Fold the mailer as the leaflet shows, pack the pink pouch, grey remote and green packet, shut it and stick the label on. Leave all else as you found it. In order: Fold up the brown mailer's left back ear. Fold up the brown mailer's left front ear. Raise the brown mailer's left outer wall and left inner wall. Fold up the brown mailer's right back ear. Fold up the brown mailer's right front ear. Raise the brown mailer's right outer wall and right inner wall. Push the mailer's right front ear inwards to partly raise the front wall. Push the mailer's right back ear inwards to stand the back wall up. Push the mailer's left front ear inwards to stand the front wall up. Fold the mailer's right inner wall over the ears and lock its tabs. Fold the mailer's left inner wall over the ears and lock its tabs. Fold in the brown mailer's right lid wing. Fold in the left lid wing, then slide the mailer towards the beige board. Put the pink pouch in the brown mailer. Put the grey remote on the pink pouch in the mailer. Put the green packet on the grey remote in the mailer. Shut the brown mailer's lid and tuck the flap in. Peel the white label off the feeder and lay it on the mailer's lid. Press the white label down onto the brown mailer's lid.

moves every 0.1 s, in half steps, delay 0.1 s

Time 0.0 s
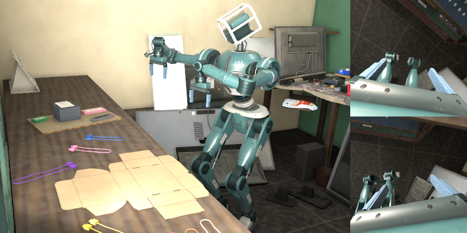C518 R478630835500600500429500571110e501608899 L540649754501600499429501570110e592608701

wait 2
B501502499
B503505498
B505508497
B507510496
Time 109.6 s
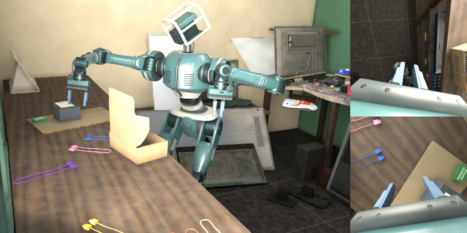C518 R372648727490597479402494519074e393597811 L555638670493599489401492490022e628606697

R381504536489536501500e502504517
R381504536488538502500e501506511
R380506539489538501500e499504498
R380506539488536499500e498504488
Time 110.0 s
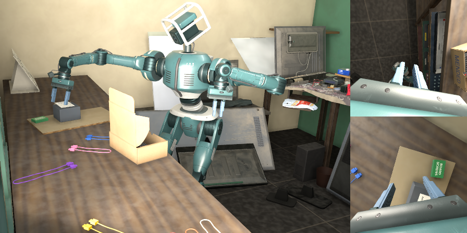C518 R346649736482595475411496545074e393599815 L555638670493599489401492490022e628606697

R381510536487538500500e496504475
R396526531489534501500e497506470
R427552521494522501500
R460562510496510502500
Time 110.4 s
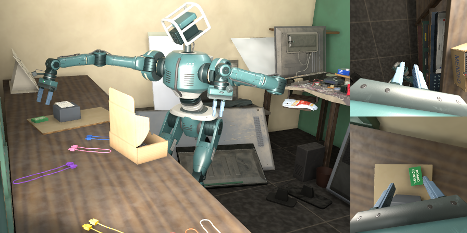C518 R323653745476593473425500566074e392599810 L555638670493599489401492490022e628606697

R483544502
R496520497
R502506499500500500500
hold
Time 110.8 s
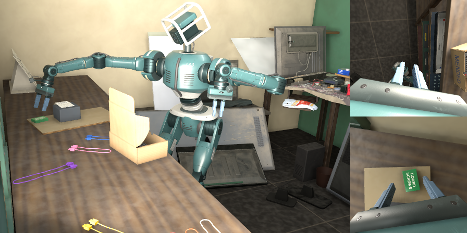C518 R319661746474593472427500568074e392603807 L555638670493599489401492490022e628606697

hold
hold
R496530502500504500493
R494558506500506500500
R497562506
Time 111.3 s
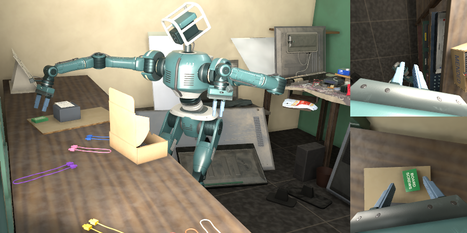C518 R319663746474593473428500569070e392603807 L555638670493599489401492490022e628606697

R499548503
R500536500
R500528500
R500516500
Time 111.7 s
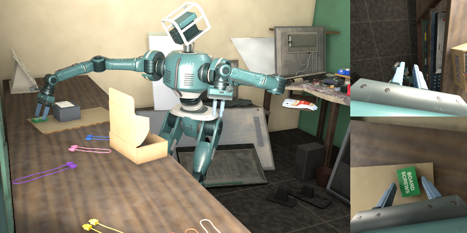C518 R319674747473593473429500570067e392607805 L555638670493599489401492490022e628606697

hold
hold
R500500500500500500497
hold
